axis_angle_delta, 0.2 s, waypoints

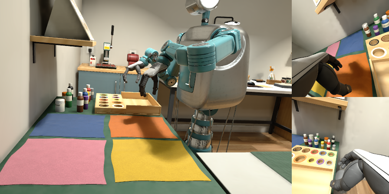R 412 -182 918, 13 47 -87, 94 -34 -4, 50, tips 15 15 124, 21 79 126, 4 79 125. L 401 202 931, 0 0 -100, -82 -57 0, 60, tips 15 -10 124, 21 -84 125, 4 -84 125. Base. Camera 655 1134 1131, -25 -94 -22, -97 23 9

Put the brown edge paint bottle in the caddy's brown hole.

right position: 0.1 0.1 0.0; rotation: -0.78 0.63 -0.01 0.1; gripper: 5.0; thumb: 0.0 0.0 0.0; index: 0.0 0.0 0.0; middle: 0.0 -0.1 0.0
left position: 0.1 0.1 -0.1; rotation: -0.84 0.54 -0.04 0.1; gripper: 6.0; thumb: 0.0 0.0 0.0; index: 0.0 0.0 0.0; middle: 0.0 0.0 0.0
base: 1.1 1.8 0.0
